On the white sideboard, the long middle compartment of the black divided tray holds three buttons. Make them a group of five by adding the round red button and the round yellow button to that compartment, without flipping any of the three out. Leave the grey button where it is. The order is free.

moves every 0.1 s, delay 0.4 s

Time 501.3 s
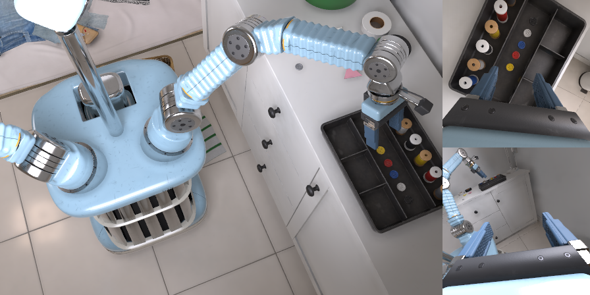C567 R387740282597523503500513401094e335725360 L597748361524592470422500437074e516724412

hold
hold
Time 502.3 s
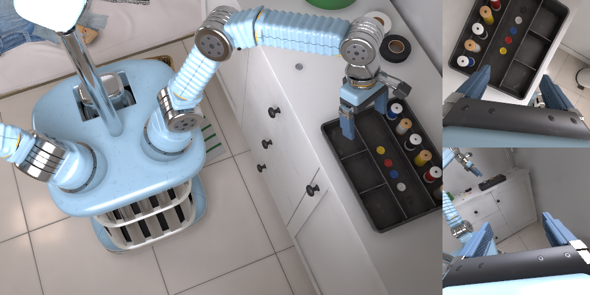C567 R387741282597523503500513401094e335725360 L586741365525592470422500437094e503718410

hold
hold
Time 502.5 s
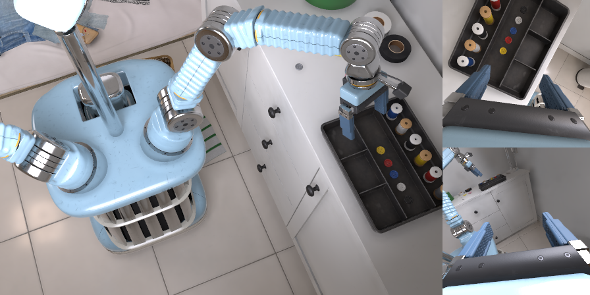C567 R387741282597523503500513401094e335725360 L586741365525592470422500437094e503718410

hold
hold
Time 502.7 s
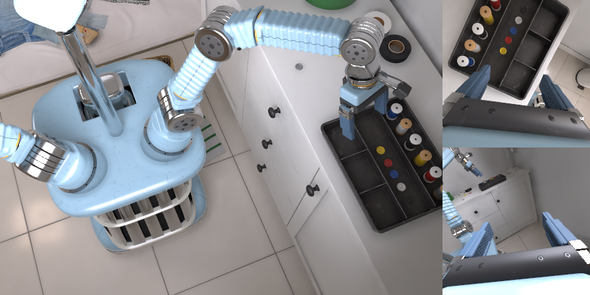C567 R387741282597523503500513401094e335725360 L586741365525592470422500437094e503718410

done
